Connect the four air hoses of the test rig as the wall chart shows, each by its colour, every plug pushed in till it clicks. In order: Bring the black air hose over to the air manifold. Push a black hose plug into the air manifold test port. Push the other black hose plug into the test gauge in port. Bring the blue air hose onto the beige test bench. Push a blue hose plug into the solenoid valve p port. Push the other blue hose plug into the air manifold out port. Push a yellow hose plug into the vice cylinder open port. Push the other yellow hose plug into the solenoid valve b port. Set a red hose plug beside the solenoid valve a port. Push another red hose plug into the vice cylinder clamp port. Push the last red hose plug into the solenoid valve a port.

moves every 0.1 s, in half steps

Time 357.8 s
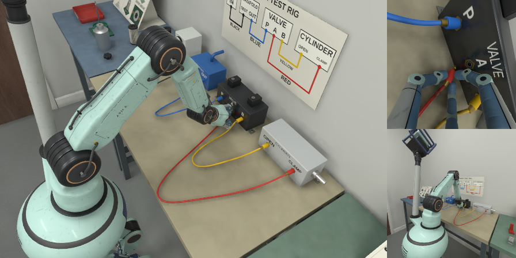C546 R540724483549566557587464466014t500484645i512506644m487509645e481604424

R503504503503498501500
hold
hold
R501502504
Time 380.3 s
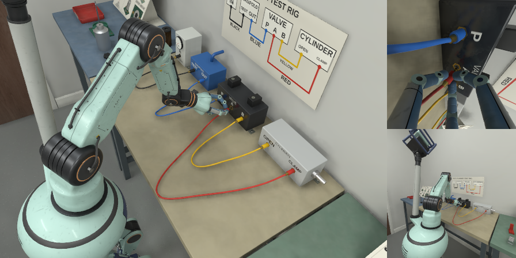C546 R537716486587547515549415480012t500484646i509506645m487509646e466608442

R501504502492508503500
R501504502494508502500
R501502502497504503500
hold
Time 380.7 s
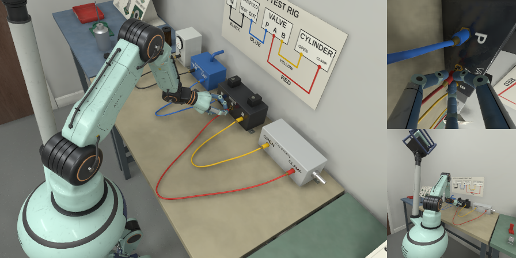C546 R537716487587549510550415481012t500484646i509506645m487509646e465609443

hold
hold
hold
R503498501
R506496504
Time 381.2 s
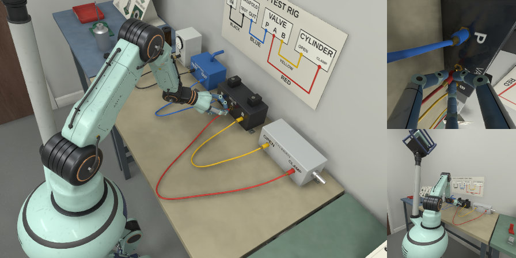C546 R537716487586549510550416481012t500484646i509506645m487509646e465608443

R508498504
hold
R504500501t500501500
R504500501t500501502i499499502m501500502
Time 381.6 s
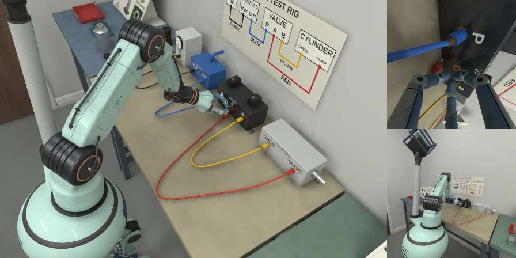C546 R539716487587549510550416481008t500487645i509506645m490506645e466609443

Rt500502502m501500502
R503502501t500503501i498499501m502499501
R503500501500502500500t500505500i496497500m504498500
R501500504498504501500t500506500i495497500m504497500
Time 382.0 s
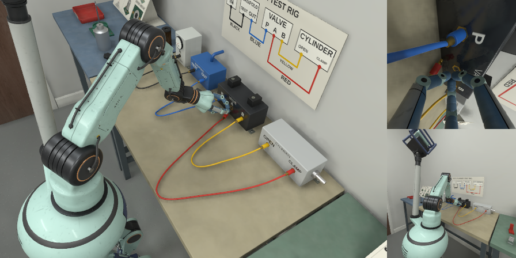C546 R539716487587549509550416481002t500491647i507504647m492505647e466609443

R500498506t500505500m504498500
R502498506500502500500i498499499
Rt500505497i493496496m506496497
R500500500t500508496i490494494m509495495
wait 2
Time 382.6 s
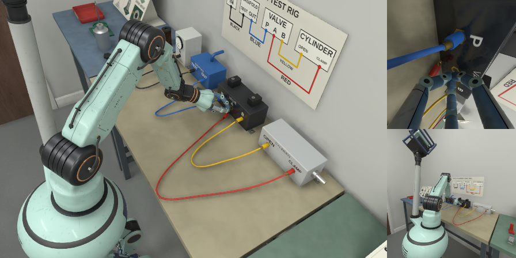C546 R540716488587549508550416480000t500493647i506504647m493504647e466609443

R497500499t500506497i492495496m507496496
R495500498t500501498i497498497m503498497
R492500494t500492499i506503499m494503499
R489500493t500495499i504502499m497502499
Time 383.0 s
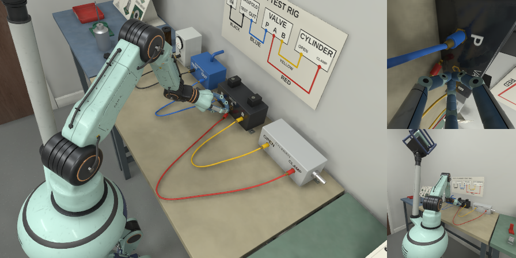C546 R538716488587549508550416480001t500491646i507504647m492504646e465609443

R489500493t500487500i512507500m489506500
R489500493t500495501i506504501m494503501
R492500494t500491500i509505500m491505500
R492500496t500495500m495503500
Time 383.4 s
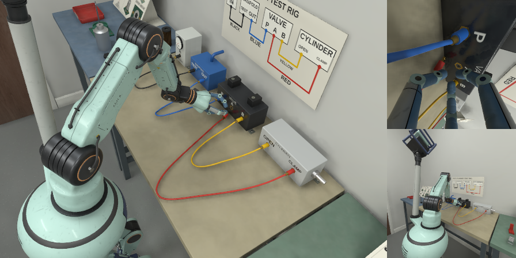C546 R536716486587549508550416480020t500481647i516509647m484509646e464608443

hold
hold
hold
hold
R502500499504498505500
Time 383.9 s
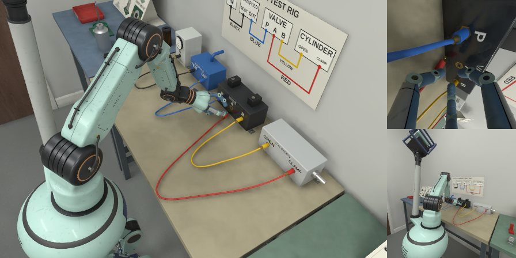C546 R536716486587549508550416480029t500477647i520511646m481511646e464608443

R502498499510494509500
R504498499515490512500
R504500499520486514500
R504500499521484518500
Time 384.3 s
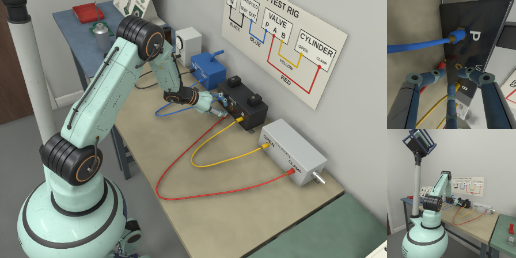C546 R536716486582554517557421476029t500477647i520511646m480511646e466604438

R504500499521484518500
R506500498521484518500
R506504498521484518500
R506504498521484518500
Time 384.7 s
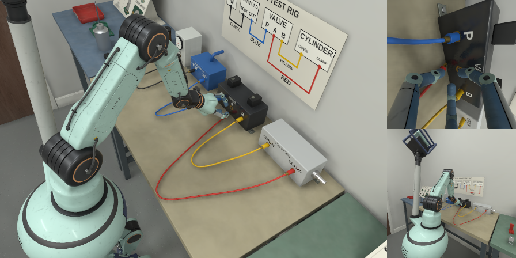C546 R537716487570561537571436472029t500477647i520511646m480511646e470600431

R506506498521484518500
R506506498521484518500
R506508500521484518500
R506508500521484518500
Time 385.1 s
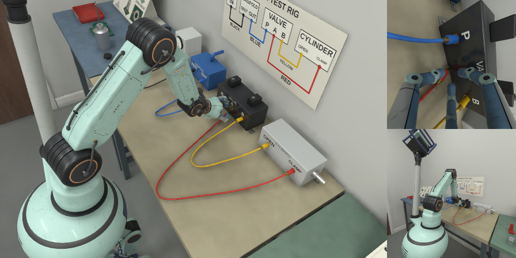C546 R537718487556562554582451471029t500477647i520511646m480511646e475600425

R506510500521484518500
R504508501517488513500
R502506499511492509500
R500502500506494506500
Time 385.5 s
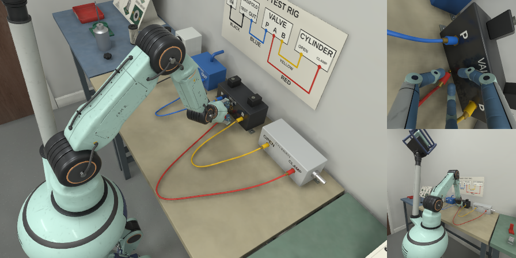C546 R538719487545560566589463473029t500477647i520511646m480511646e481603422

hold
R500500500500500500500
hold
hold
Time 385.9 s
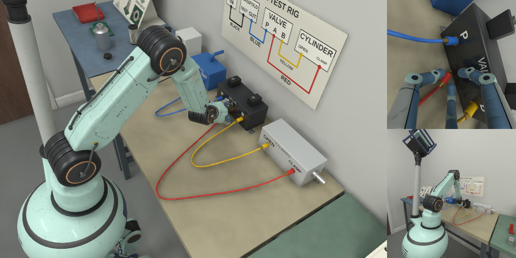C546 R538720487543560567590465474029t500477647i520511646m480511646e481603422

R502504499500494500500
R506510498500488500500
R504514499
R502514499
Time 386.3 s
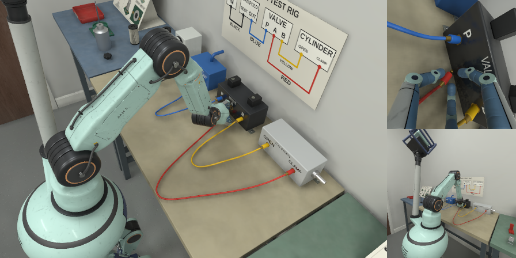C546 R538721487540560569591465479029t500477647i520511646m480511646e483605421

R500510500
R500508500t500504500i497498500m503498500
R500508500t500503499i496498499m504498499
R500508500t500504500i497498500m503498500
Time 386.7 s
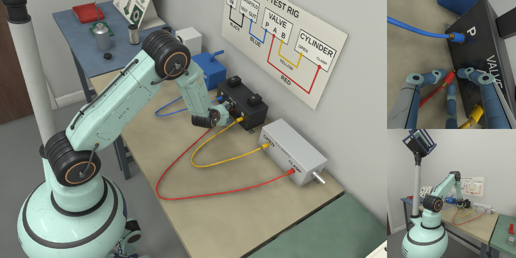C546 R538723487540560569591465479024t500480646i518510646m482510646e484606422

R500506500t500504500i496498500m503498500
R500506500t500502500i498499500m501499500
Rt500504498i494497497m505496498
Rt500504498i494496497m505496498
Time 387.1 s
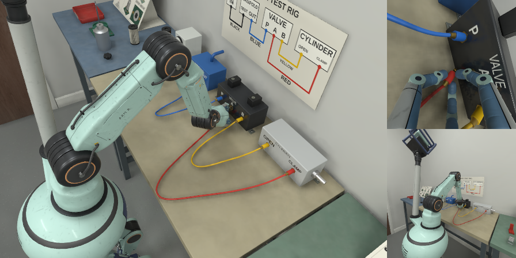C546 R538724487540560569591465478018t500483646i515509646m486510646e484607422

hold
Rm504496498
Rt500503499
R502502499
hold
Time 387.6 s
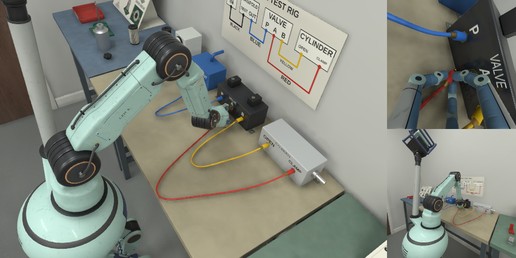C546 R538724487540560569591465478012t500484645i509505643m488509645e484607422

R500502500
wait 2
R500498500503498497500
R497494499504498494500
R496490499507498491500t500502500i502501501m501496499
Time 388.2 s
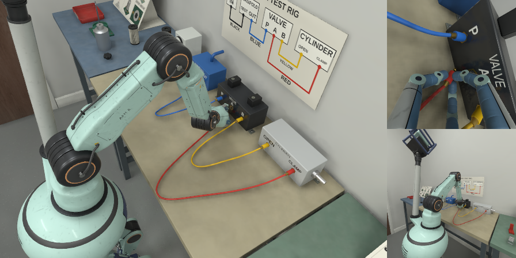C546 R538724487540558571591463479012t500484645i509505643m488510645e485607422

R496488499509498489500t500501500i502502501
R496486499510498486500
R494484500510498486500t500502499i501501501m501497499
R496490499
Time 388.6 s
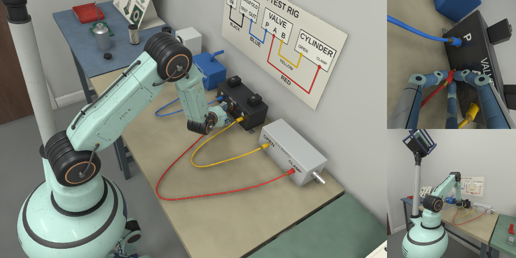C546 R537720487544549575587457477014t500483646i511507644m487509646e485608422

R498496501503500497500
R500500500
hold
R500498500
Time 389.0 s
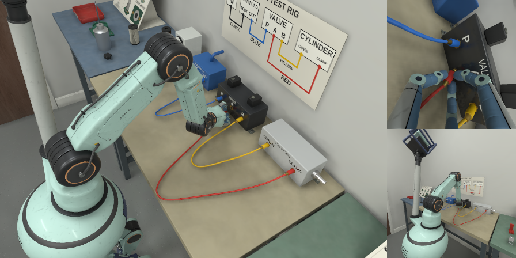C546 R537720487545547576586456476014t500483646i511507645m487509646e485608422

R498490501506498494500
R494480502512496487500
R495474504514496485500
R496470506515496482500
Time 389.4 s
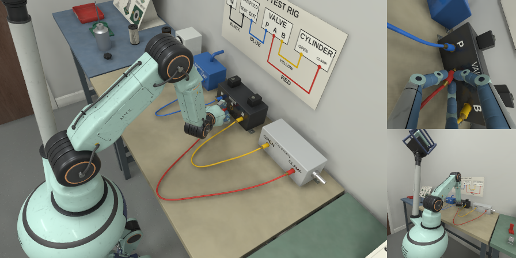C546 R536716487547538580583451475014t500483646i511507645m487509646e486608422

R494468513515496482500
R492470520513494483500
R486474532511490483500
R481480543510488486500t500503499m503498499
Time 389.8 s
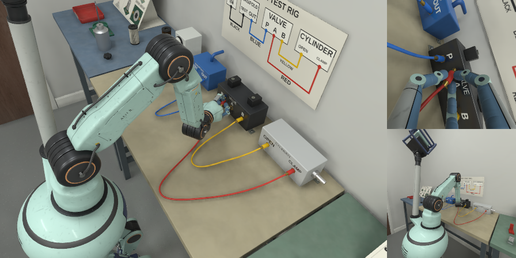C546 R534710491547526584578444473014t500483646i511507645m487509646e486610424

R478488546506488487500
R476496546502488489500
R478500541499492490500
R484500533498498488500
